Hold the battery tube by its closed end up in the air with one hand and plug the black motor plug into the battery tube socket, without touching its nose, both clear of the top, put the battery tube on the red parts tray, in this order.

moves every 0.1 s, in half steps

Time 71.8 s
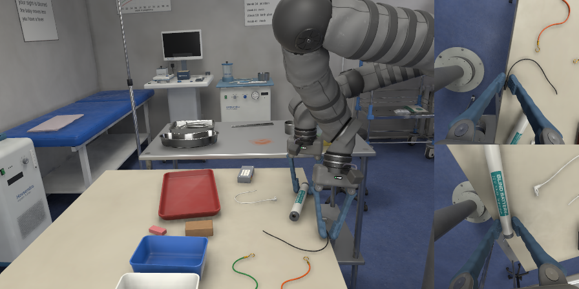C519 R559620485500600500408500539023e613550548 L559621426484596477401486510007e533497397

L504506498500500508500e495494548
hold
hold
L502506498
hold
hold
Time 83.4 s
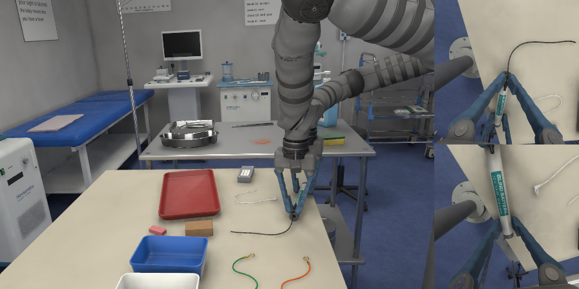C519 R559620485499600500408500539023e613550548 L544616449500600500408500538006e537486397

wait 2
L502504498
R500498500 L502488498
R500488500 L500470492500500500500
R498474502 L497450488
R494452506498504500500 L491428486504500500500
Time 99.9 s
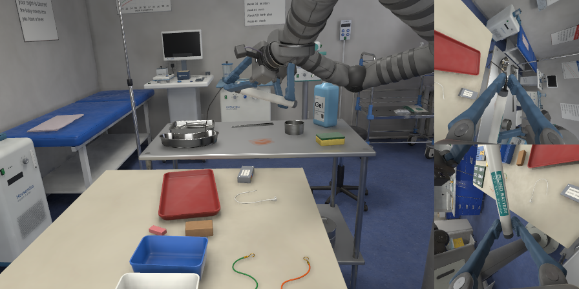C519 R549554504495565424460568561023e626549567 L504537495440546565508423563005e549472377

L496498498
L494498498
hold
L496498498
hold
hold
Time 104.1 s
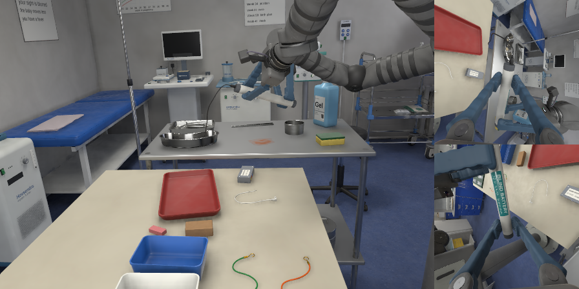C519 R548554503495565424460568561023e625548567 L519543498461556573512425565024e552469376

hold
hold
hold
hold
hold
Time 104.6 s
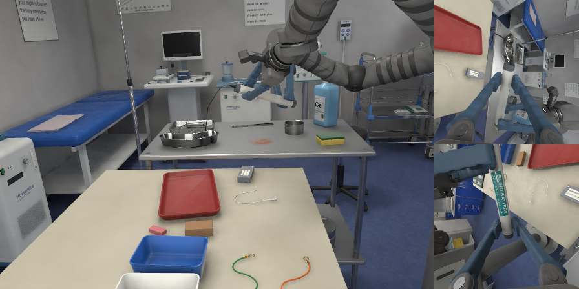C519 R548554503495565424460568561023e625548567 L519543498461556573512425565024e552469376

hold
hold
hold
hold
hold
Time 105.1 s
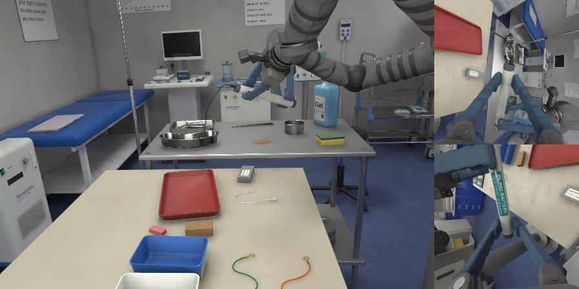C519 R548554503495565424460568561023e625548567 L519543498461556573512425565024e552469376

hold
hold
hold
R500500500500500500526
hold
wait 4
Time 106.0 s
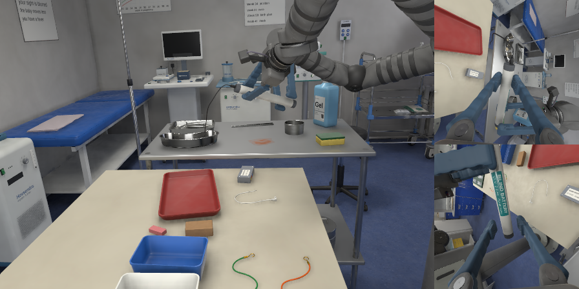C519 R548554503495565424460568561049e625548567 L519543498461556573512425565024e552469376

hold
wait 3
R501484518
R502470534 L500498496
R504468540 L501496478504500500500
R506476532 L501494456508498500500
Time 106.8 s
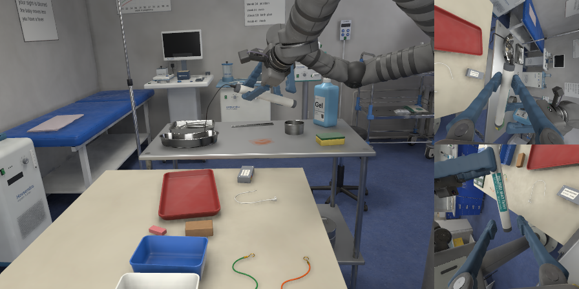C519 R549550508494565424460568561050e626545569 L519543496461556573513424564024e552470375

R512480527 L500492424516496501500e525574386
R514480531 L498492404520494501500e540608357
R516482529 L499494412518494499500e540614369
R515488523 L498496432514496499500e536602402
R513492517 L495500452512496497500e530588428
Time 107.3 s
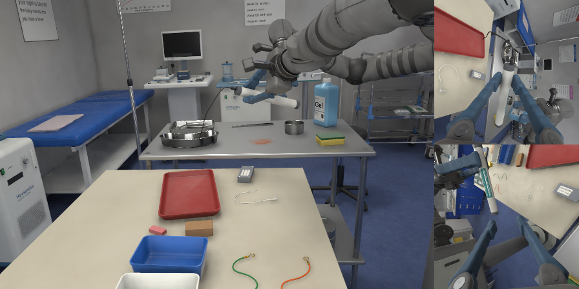C519 R552546514494565424460568561050e628543573 L518542480458547578511417555024e559488351

R513492517 L493500456510496497500
R511492513 L494502458510496497500
R513492515 L496500460510496499500
R517492519 L490504459512494497500
R528488526 L477512449518490493500
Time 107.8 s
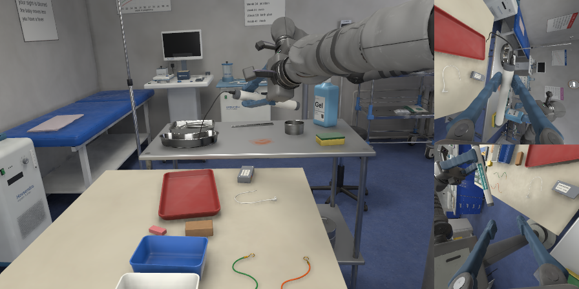C519 R554545517494565424460568561050e631542575 L516542472456542580508414550024e566501340

R536486532 L462520438521486489500
R544486535 L446536441523480483500
R550490535 L432554460521474475500e501562490
R550492531 L419570489516470469500
R546496525e533512520 L413578515510468465500
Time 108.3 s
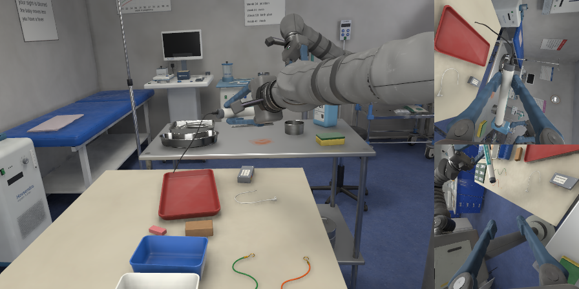C519 R563543523494565424460568561050e639543581 L504550462450536579490407536024e569509336

R537496518 L416582533504466464500
R527498512 L420582543500466462500
R519500509 L431582548496468460500
R512500505 L437580550492468460500
L445576547490468461500
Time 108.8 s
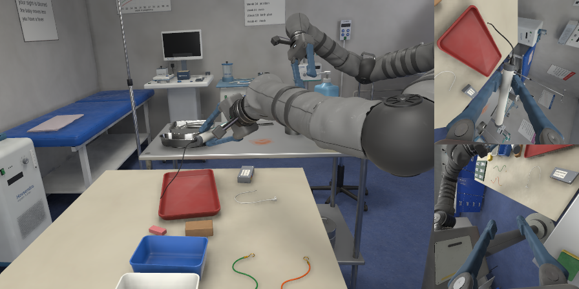C519 R569542526494565424460568561050e643544584 L487569472445553564455416530024e554533350

L453574545488468463500
L458570539486468463500
L464568534484468465500
L468566530482468465500
L473562526482468467500
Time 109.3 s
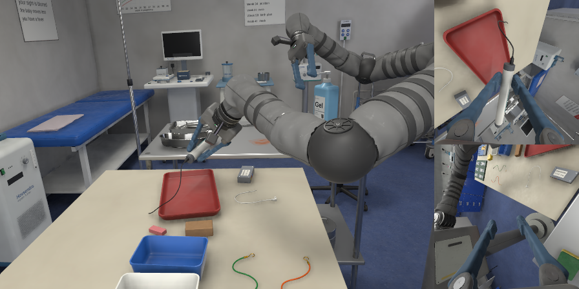C519 R569542526495565424460568561050e643544584 L478584480449573544429435525024e543545371

L479560519480466467500
L485556513480466469500
L488554507478466469500e467486586
L492552500478466469500e469470580
L494548496478466471500e470460574
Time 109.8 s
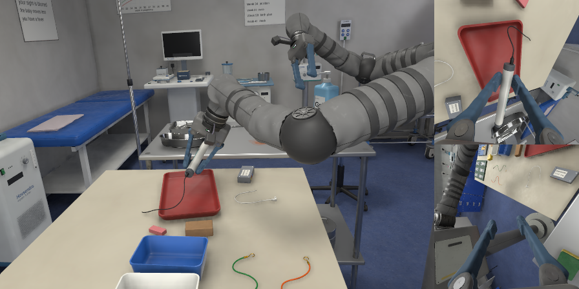C519 R569542526495565424460568561050e643544584 L475596482459589520411456514024e536545391

L498544492480468473500e476460570
L499538488483472479500e481462559
L501530488485476483500e487470549
L503520488487482487500
L504512492491488490500
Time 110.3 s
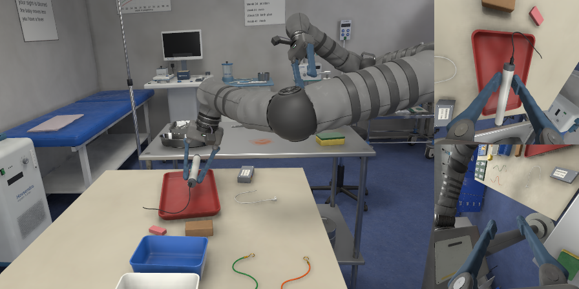C519 R569542526495565424460568561050e643544584 L475603480470595502405470502024e532538403

L502508494496492494500
hold
hold
hold
L500512500
L500526500
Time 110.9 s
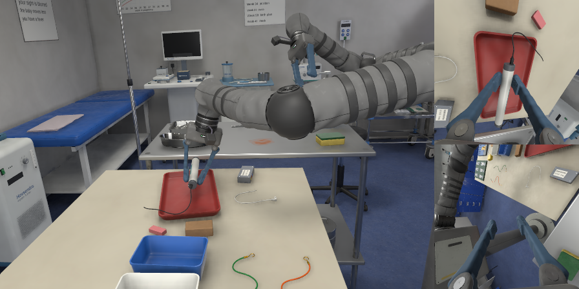C519 R569542526495565424460568561050e643544584 L475604479472596500404472500024e532538405

L500546500
L500560500
L500560500
L500552502
L502536502
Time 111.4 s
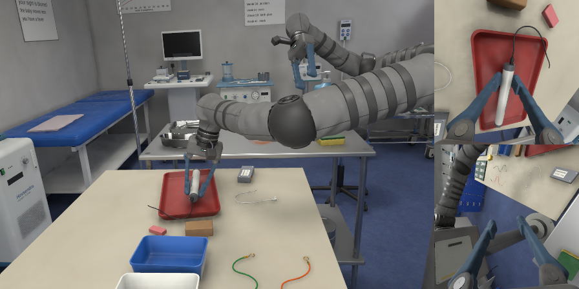C519 R569542526495565424460568561050e643544584 L475616479472596500404472500024e533543406

L502524500
L500516498
L500510500
hold
hold
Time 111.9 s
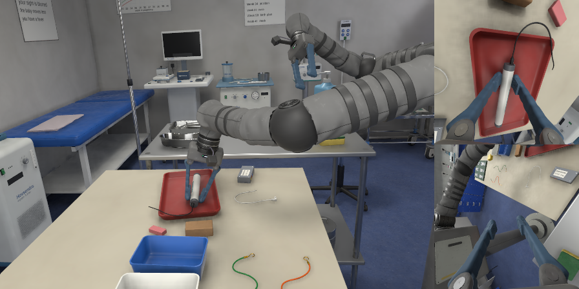C519 R569542526495565424460568561050e643544584 L475619479472596500404472500024e534545407

hold
L500500500500500500516
L500498500
L500496500
hold
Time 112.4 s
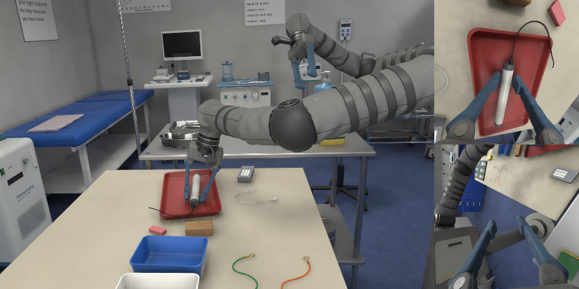C519 R569542526495565424460568561050e643544584 L475618479472596500404472500039e534544407

hold
hold
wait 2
L504484500
L508464500
L514436497500500502500
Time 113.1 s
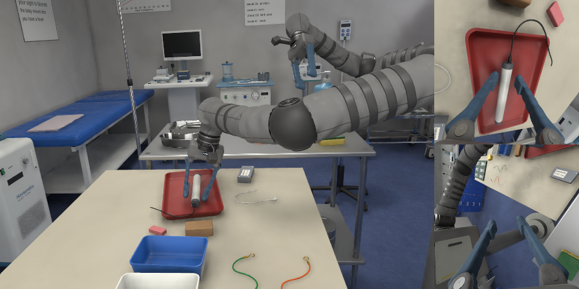C519 R569542526495565424460568561050e643544584 L476617479472596500404472500040e533543406

L526418494502500504500
L545412485507502510500
L563416476511504513500
L572428472513504515500
L570440472513504515500
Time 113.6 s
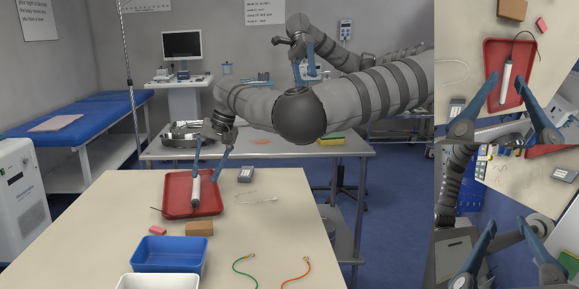C519 R569542526495565424460568561050e643544584 L485599476464593506407464500040e533536393

L561454476511504513500
L545466481509502510500
L527480488
L512492495502500502500
L504498498
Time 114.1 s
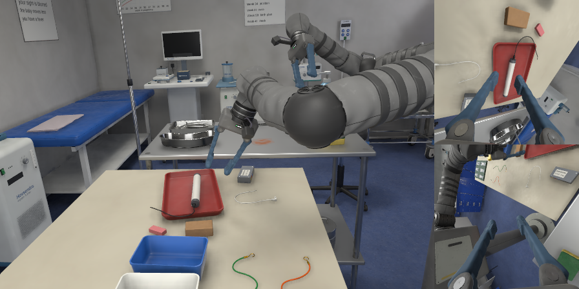C519 R569542526494565424460568561050e643544584 L494592472458590512409458499040e536534382

hold
hold
hold
hold
hold
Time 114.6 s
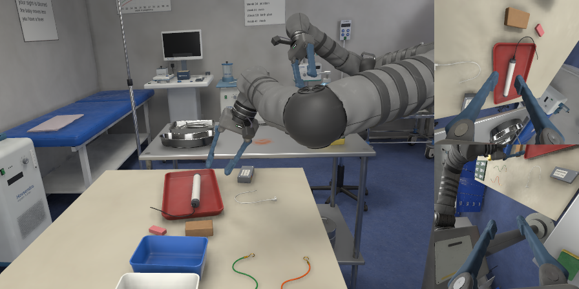C519 R569542526495565424460568561050e643544584 L494592472458590512409458499040e536534382

hold
hold
hold
hold
hold
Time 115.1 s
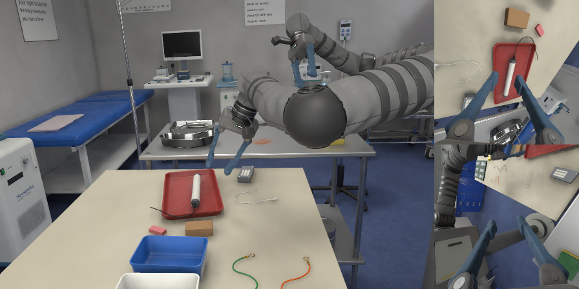C519 R569542526495565424460568561050e643544584 L494592472458590512409458499040e536534382

done
